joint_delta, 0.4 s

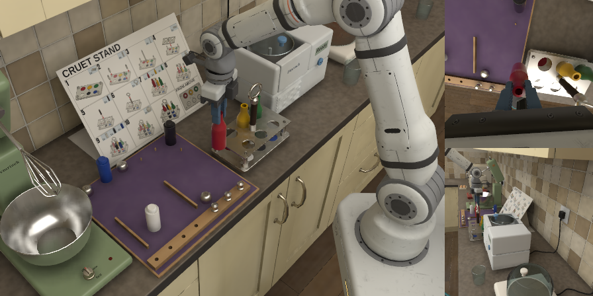R joints 37 22 107 0 52 -11, 459 -294 191, 0 1 -100, -44 -90 -1, 20. Torso joints 580. Base. Camera 449 650 1011, 0 -71 -70, -100 -1 1

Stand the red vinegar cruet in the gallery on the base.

R578525463495510388493
